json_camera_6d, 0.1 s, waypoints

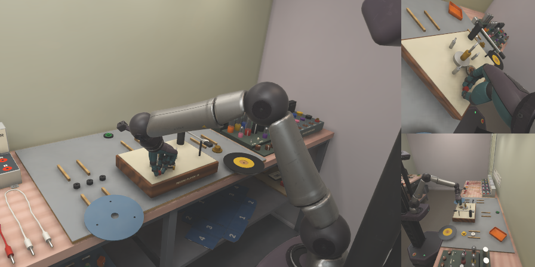R -142 127 1021, -11 91 41, 47 -32 82, 9, tips 15 34 124, 24 57 125, 7 58 125, -10 42 56, -21 42 51. Base. Camera 637, 11 -91 -41
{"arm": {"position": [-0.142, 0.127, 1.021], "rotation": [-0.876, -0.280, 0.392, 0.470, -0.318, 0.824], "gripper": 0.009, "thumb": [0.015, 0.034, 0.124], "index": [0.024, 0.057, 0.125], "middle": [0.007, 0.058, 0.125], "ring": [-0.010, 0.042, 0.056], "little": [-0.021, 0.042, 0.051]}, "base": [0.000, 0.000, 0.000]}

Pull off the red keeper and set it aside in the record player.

{"arm": {"position": [-0.143, 0.127, 1.021], "rotation": [-0.876, -0.279, 0.392, 0.470, -0.318, 0.824], "gripper": 0.000, "thumb": [0.015, 0.038, 0.124], "index": [0.024, 0.056, 0.125], "middle": [0.006, 0.056, 0.125], "ring": [-0.010, 0.043, 0.056], "little": [-0.021, 0.042, 0.051]}, "base": [0.000, 0.000, 0.000]}
